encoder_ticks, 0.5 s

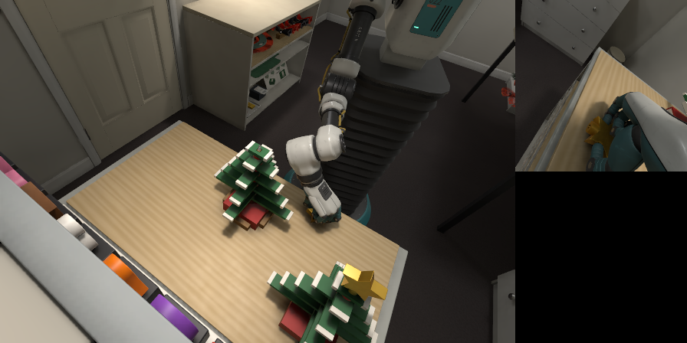R joints 35 2 68 36 -85 -65, 564 -154 13, 1 0 -100, 40 91 0, 17, tips 17 24 106, 17 67 108, 7 44 71, -10 40 63, -21 39 57. Torso joints 363. Base. Camera 989 -284 637, -64 -10 -77, -28 95 11
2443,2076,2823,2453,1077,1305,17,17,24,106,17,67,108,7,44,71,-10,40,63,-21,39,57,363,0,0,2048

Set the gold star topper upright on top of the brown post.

2428,2081,2904,2452,1048,1321,1,17,29,105,18,60,105,7,44,65,-10,40,58,-21,39,53,363,0,0,2048
